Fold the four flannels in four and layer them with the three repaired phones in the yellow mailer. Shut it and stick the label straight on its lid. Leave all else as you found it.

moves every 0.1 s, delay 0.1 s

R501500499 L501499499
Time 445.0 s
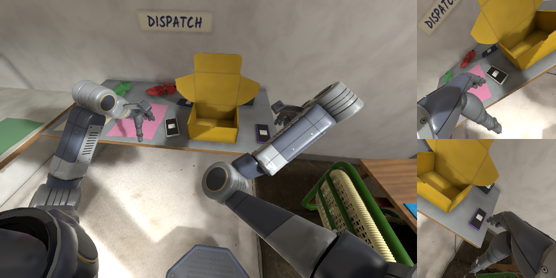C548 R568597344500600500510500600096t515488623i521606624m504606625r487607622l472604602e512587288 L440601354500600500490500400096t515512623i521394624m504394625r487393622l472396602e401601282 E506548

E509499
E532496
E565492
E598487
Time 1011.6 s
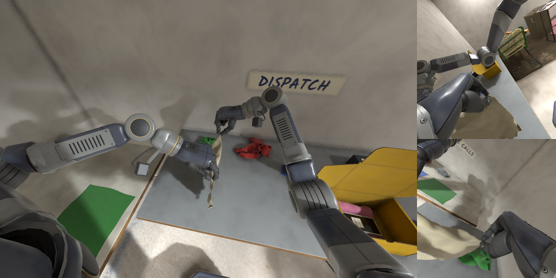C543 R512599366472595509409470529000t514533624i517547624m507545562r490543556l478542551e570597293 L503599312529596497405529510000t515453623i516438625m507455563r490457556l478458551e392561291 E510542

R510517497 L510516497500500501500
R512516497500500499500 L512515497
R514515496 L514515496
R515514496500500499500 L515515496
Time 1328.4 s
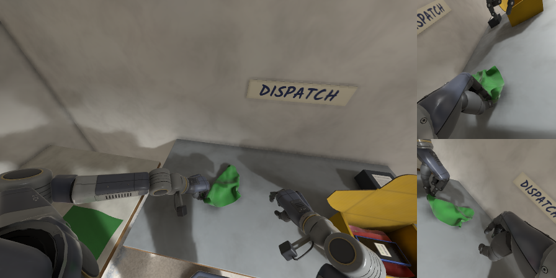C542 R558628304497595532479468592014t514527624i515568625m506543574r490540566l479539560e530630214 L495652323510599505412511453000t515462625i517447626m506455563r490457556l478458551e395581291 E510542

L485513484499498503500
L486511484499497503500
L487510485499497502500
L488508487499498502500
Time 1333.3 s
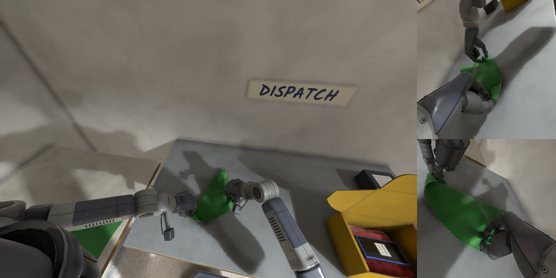C542 R528668330501600500435501576003t515534622i516560624m506543571r490540563l479539557e573633242 L482661311502600502416503446000t515462625i517447626m506455563r490457556l478458551e387587273 E510542

Rt500504499i500496499m500500497r500500497l501501498
Rm500500497r500500497l500500498
Rt500503500i500497499m500500497l500500498
Rm500500497r499501497l500500498
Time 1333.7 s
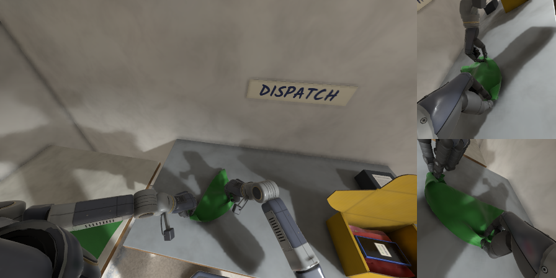C542 R528668330501600500435501576000t515538621i516556623m506543567r491540559l479540554e573633242 L482661311502600502416503446000t515462625i517447626m506455563r490457556l478458551e387587273 E510542

Ri500497500m500500497l500500498
Rt501503499m500501498l500501498
Ri501496499m500501498r500501499
Rt501504499i501495498r500502499l500501499 L500499499
R501497499500501500500m500501499 L500497500500499499500
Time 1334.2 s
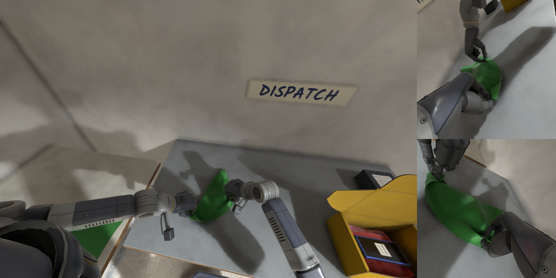C542 R528668330501600500435501576000t516539622i516555623m507544564r490541557l478541551e573633242 L482661311502600502416503446000t515462625i517447626m506455563r490457556l478458551e387587273 E510542

R502492498 L501493500
R504485498501502501500 L502489501501498499500
R505480499502503502500t500504499 L502487501501497499500
R506476498502503502500 L503484502501496498500
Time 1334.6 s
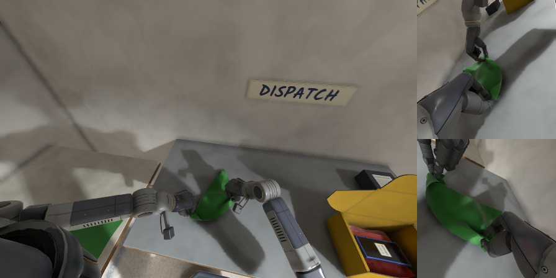C543 R529663330500600500437500578000t516539622i517555623m507545563r490543556l478542551e573633241 L482658311504600503417505444000t515462625i517447626m506455563r490457556l478458551e387587272 E510542

R507473498503503502500 L503481503502496498500
R509472498503504502500 L504479504502495497500
R509472498503504502500 L505478505502495497500
R510471498503505502500 L505477506503495498500
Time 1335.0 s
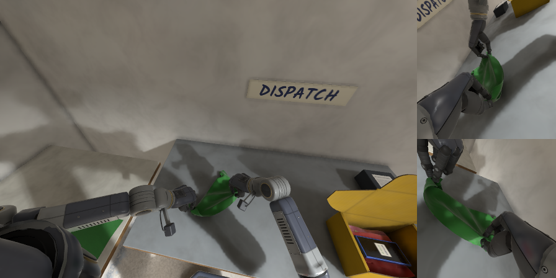C542 R532652330497600505441494581000t516539622i517555623m507545563r490543556l478542551e573633241 L484649314508600506422509439000t515462625i517447626m506455563r490457556l478458551e386588269 E510542

R511472498503506502500t500504499 L506476506503494498500
R512473498503507502500e506498501 L507476507503494497500
R513474498504507502500 L508476507503494497500
R513474497504507502500 L508475508502494498500
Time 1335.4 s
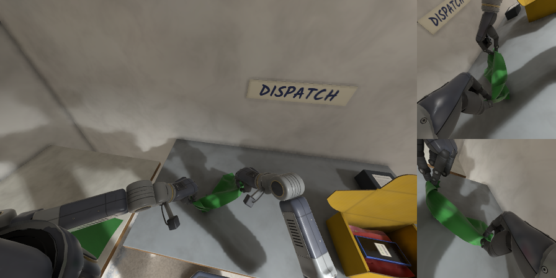C542 R536641330495599509448489585000t516539622i517555623m507545563r490543556l478542551e574633241 L486640317510599510427514433000t515462625i517447626m506455563r490457556l478458551e387590269 E510542

R513474497503507502500t500505499 L508475509502494498500
R514475497503506501500 L509475509503494498500
R514476497504506502500 L509475509503493497500e509505516
R513475498504507502500 L508475509503493497500
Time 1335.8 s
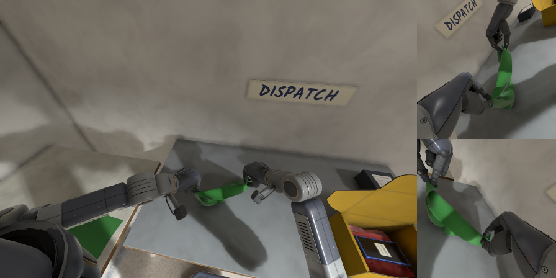C542 R542628329493598516459482589000t516540622i517556623m507545563r490543556l478542551e576633242 L490628322513598515435520427000t515462625i517447626m506455563r490457556l478458551e391594275 E510542

R512475498504507502500i501494498 L508475510503494498500
R512476498504506501500 L508476510503494498500
R512476498504507501500 L507476510504494498500
R511476498504507501500 L508476510504494498500
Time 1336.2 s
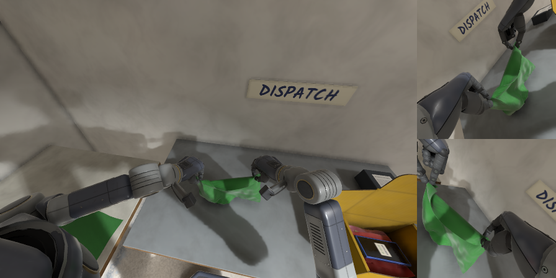C542 R547619329492597522467476592000t516540622i517556624m507545563r490543556l478542551e578631244 L493618326515597520442525422000t515462625i517447626m506455563r490457556l478458551e395594281 E510542

R510476498504507501500 L508476510503494498500
R511476499504507501500 L507477511503494498500
R511476499504507501500 L507477512504494498500e513490521
R510478499504506500500 L507478511504494498500
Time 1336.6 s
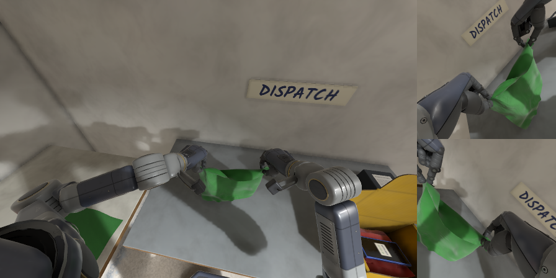C542 R552608329494595529478470593000t516540622i517556624m507545563r490543556l478542551e582629249 L496608331516595526450530419000t515462625i517447626m506455563r490457556l478458551e400593290 E510542

R509480499504506500500e512491511 L506479510503495499500
R508482499503506501500e511492510 L505482509503495499500
R507484499503505501500 L505484508503496499500
R505488499502503500500 L504488506502497499500
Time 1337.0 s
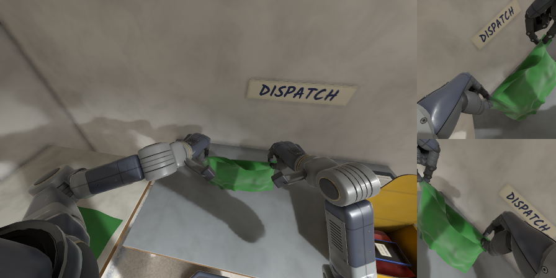C543 R556598329496593535488464593000t516540622i517556624m507545563r490543556l478542551e587625254 L499598337515593532459536416000t515462625i517447626m506455563r490457556l478458551e407588300 E510542

R503492499501502500500 L502491504501498499500
R501495499 L501495501501499499500
hold
L500500499
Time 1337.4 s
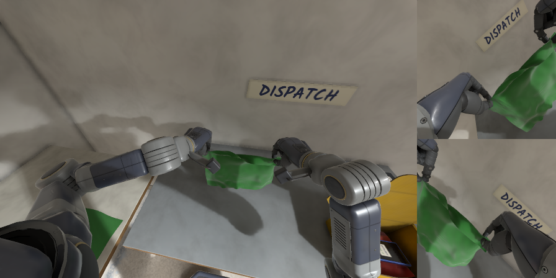C543 R557596329497593537491463592000t516540622i517556624m507545563r490543556l478542551e588624256 L500595339516593534461537416000t515462625i517447626m506455563r490457556l478458551e408587302 E510542

hold
hold
hold
hold
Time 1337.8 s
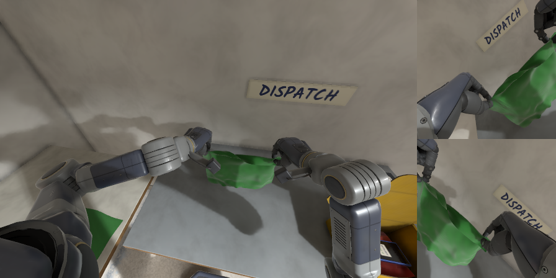C543 R557596329497593537491463592000t516540622i517556624m507545563r490543556l478542551e588624256 L500595339516593534461538416000t515462625i517447626m506455563r490457556l478458551e408587302 E510542

hold
hold
hold
hold
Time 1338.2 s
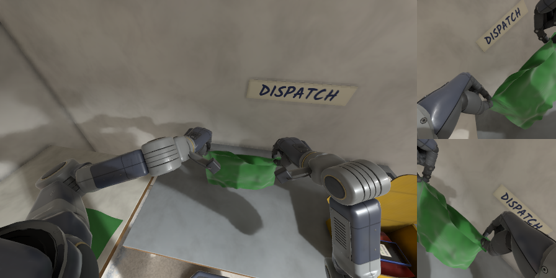C543 R557596329497593537491463592000t516540622i517556624m507545563r490543556l478542551e588624256 L500595339516593534461537416000t515462625i517447626m506455563r490457556l478458551e408587302 E510542

hold
hold
hold
hold
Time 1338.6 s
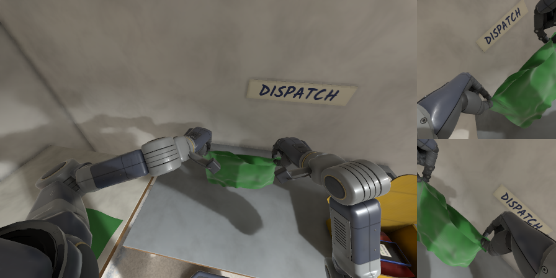C543 R557596329497593537491463593000t516540622i517556624m507545563r490543556l478542551e588624256 L500595339516593534461537416000t515462625i517447626m506455563r490457556l478458551e408587302 E510542

hold
hold
hold
hold
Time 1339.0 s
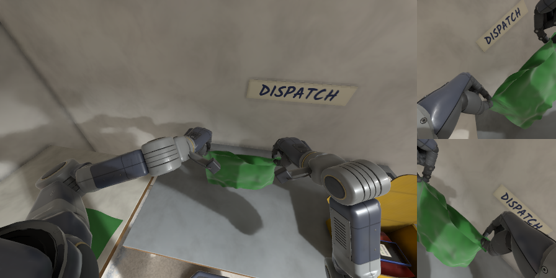C543 R557596329497593537491463592000t516540622i517556624m507545563r490543556l478542551e588624256 L500595339516593534461537416000t515462625i517447626m506455563r490457556l478458551e408587302 E510542

hold
hold
hold
hold
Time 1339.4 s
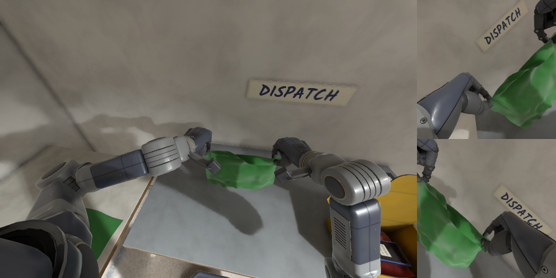C543 R557596329497593537491463592000t516540622i517556624m507545563r490543556l478542551e588624256 L500595339516593534461537416000t515462625i517447626m506455563r490457556l478458551e408587302 E510542

R501501503 L500499503
R501502507 L501499507
R502504511 L501500511499500501500
R502505515500500500500 L501501514
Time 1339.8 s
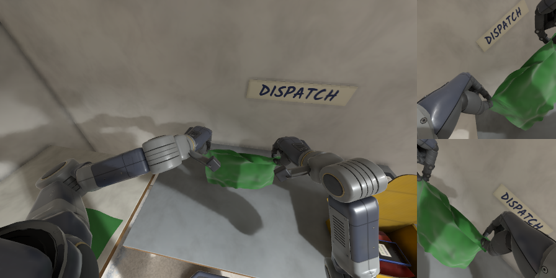C542 R558596331497593537491463593000t516540622i517556624m507545563r490543556l478542551e588624256 L500595341516593534461537416000t515462625i517447626m506455563r490457556l478458551e408587302 E510542

R503508517499501500500 L502502517e501497502
R503510519 L503503519499500500500e502497503
R503512520499500500500 L503505521e504499503
R503515521 L503506521499500500500e504500503
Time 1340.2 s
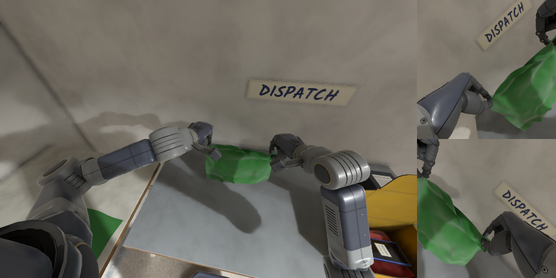C543 R559600339497593535491464593000t516540622i517556624m507545563r490543556l478542551e587624257 L501597348515594532461535415000t515462625i517447626m506455563r490457556l478458551e409586303 E510542

R504517521499500500500 L503508521499500501500
R504519521498500500500 L504510521499500501500
R503522520 L504514520499500501500
R502525518499500499500 L503517517498500501500
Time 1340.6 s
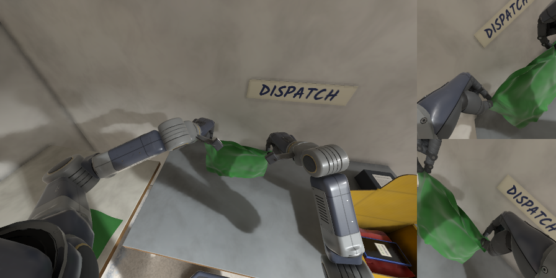C543 R560607348497594533491467594000t516540622i517556624m507545563r490543556l478542551e587624258 L502600358514594530461533414000t515462625i517447626m506455563r490457556l478458551e412586304 E510542

R501526510498500499500 L502519509498500501500
R500525500497500500500 L501520500498500501500e501507497
R499523490497500500500 L498522488497500501500e498508494
R497523482496500500500 L496523480497500501500e496512491
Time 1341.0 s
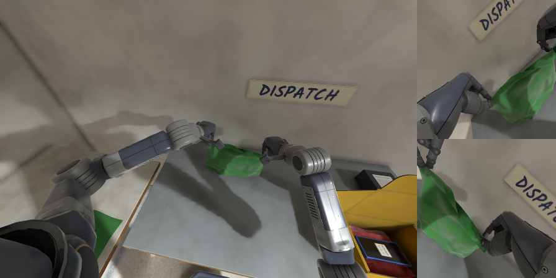C543 R561619353497596529490471595000t516540622i517556624m507545563r490543556l478542551e584626255 L503609363512596527460529413000t515462625i517447626m506455563r490457556l478458551e413589304 E510542

R496522480496500499500 L496523477497500501500e496513490
R497521482497501499500 L496522478497499502500
R497521483497500500500 L496522479497500502500
R497521483497500500500 L496522479497500501500
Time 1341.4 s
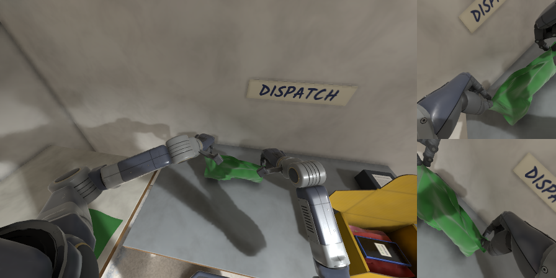C543 R560629346498597524491476597000t516540622i517556624m507545563r490543556l478542551e579631247 L502619354510597522460524412000t515462625i517447626m506455563r490457556l478458551e411595300 E510542

R498520483497500500500 L497522478497500501500
R497519482496500500500 L496522478497500502500
R497519482496500499500 L496521478497500502500e496509489
R497519482497500499500 L496521478497500501500e495508488
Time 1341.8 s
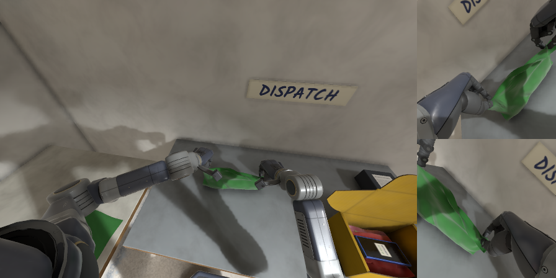C543 R558639337498598518491482598000t516540622i517556624m507545563r490543556l478542551e569635236 L500631344507598518459519411000t515462625i517447626m506455563r490457556l478458551e409602293 E510542

R497519482497500500500 L496521478497500501500e496509488
R497518482497500500500 L496521478497500502500e497509488
R497518482496500499500 L496521478497500502500e497509488
R497518482496500499500 L497521477496500501500e497508487
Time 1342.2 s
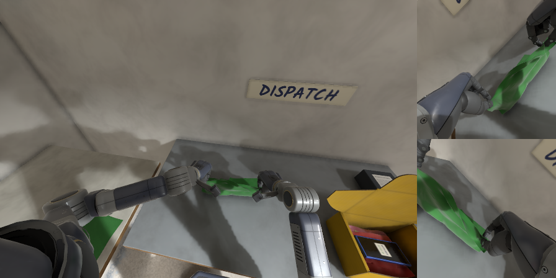C542 R557647331499599514491485598000t516540622i517556624m507545563r490543556l478542551e562636229 L498639335506599514459515410000t515462625i517447626m506455563r490457556l478458551e408605289 E510542

R497517481496500500500 L497520477496500501500
R497516481497500500500 L496519477497500502500
R497514480497500499500 L496519476497500502500
R497512479497500499500 L496518476497500502500
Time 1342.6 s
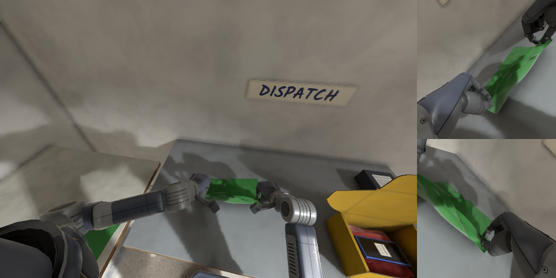C542 R555656322499600508490492599000t516540622i517556624m507545563r490543556l478542551e549636220 L497650324503600508459509409000t515462625i517447626m506455563r490457556l478458551e406609281 E510542

R497511479496500500500 L496517476497500502500
R497510479496500500500e476494487 L496515477497500501500
R497508480 L496514478497500501500
R497506482498500500500 L496512480498500501500
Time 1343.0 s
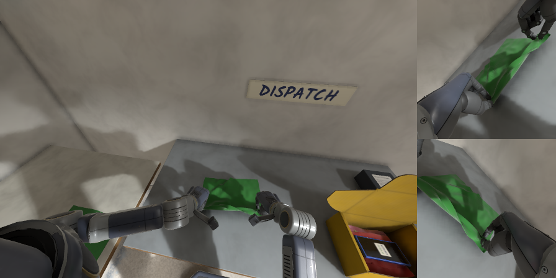C542 R554660314500600504491496599000t516540623i517556624m507545563r490543556l478542551e541634215 L495656315502600504459505409000t515462625i517447626m506455563r490457556l478458551e405611277 E510542

R497505484497500500500 L497510482498500501500
R498504486 L498508485498500501500
R499503488498500500500 L498506488
R499501491 L499504491499500501500
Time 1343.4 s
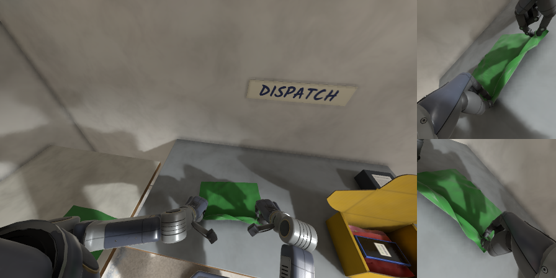C542 R553663307500600501491499600000t516540623i517556624m507545563r490543556l478542551e534630210 L494661308500600501459501409000t515462625i517447626m506455563r490457556l478458551e404611275 E510542

L499502495
L500500497
hold
hold
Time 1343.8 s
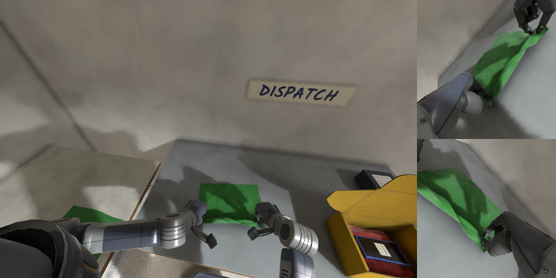C542 R553663305500600499491501600000t516540623i517556624m507545563r490543556l478542551e532630209 L493662305500600500459500409000t515462625i517447626m506455563r490457556l478458551e403611274 E510542

hold
Re503501498
Re508502497
Re510503496
R501500498e509502496 L500501499
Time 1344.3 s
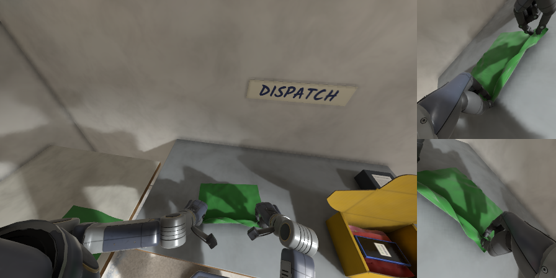C542 R553663305500600499491501600000t516540623i517556624m507545563r490543556l478542551e535630208 L493662305500600500459500409000t515462625i517447626m506455563r490457556l478458551e404611274 E510542

R500502497e505500495 L500502497
R499504496e501499494 L499503495
R500505494 L499503494
R500505494 L499503493
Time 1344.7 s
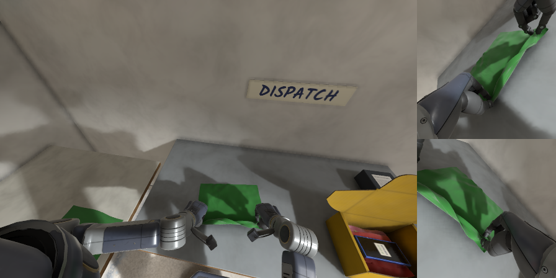C542 R552664303500600499491501600000t516540623i517556624m507545563r490543556l478542551e536630206 L493663304500600500459500409000t515462625i517447626m506455563r490457556l478458551e403611273 E510542

R500506494 L499504493
R499506494 L499504494
R500505495 L499504495
R500503496 L499503495
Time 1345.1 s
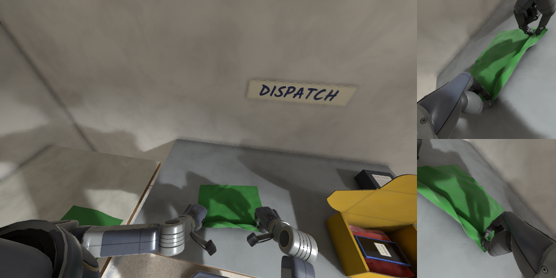C542 R552667301500600499491501600000t516540623i517556624m507545563r490543556l478542551e534628203 L493665302500600500459500409000t515462625i517447626m506455563r490457556l478458551e403611273 E510542

hold
R501501498
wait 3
Rt500504499i500495499 Lt501486495i502513495
R501500498t500496500i500502500m500500502r500499502l501499502e504500497 L500499498t501493497i501505498m500501504r500502502l500501501
